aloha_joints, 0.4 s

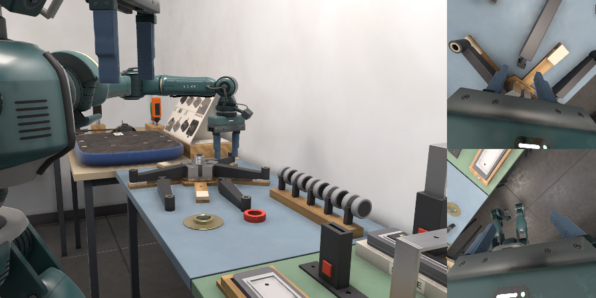R joints 151 46 -117 105 -47 99 -127, 358 -213 385, 0 0 -100, 0 -100 0, 110. L joints 75 89 -75 92 -90 90 134, 378 539 124, 0 0 -100, -76 -65 0, 54. Torso joints 320. Base. Camera 539 -689 391, -13 97 -20, 99 14 1
[1.307, 1.547, -1.310, 1.610, -1.574, 1.568, 2.346, 0.49, 2.629, 0.798, -2.040, 1.836, -0.818, 1.735, -2.216, 1.00, 0.320, 0.000, 0.000, 0.000]

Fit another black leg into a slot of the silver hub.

[1.230, 1.494, -1.374, 1.653, -1.607, 1.436, 2.233, 0.49, 2.628, 0.801, -2.041, 1.842, -0.820, 1.731, -2.214, 1.00, 0.322, 0.000, 0.000, 0.000]
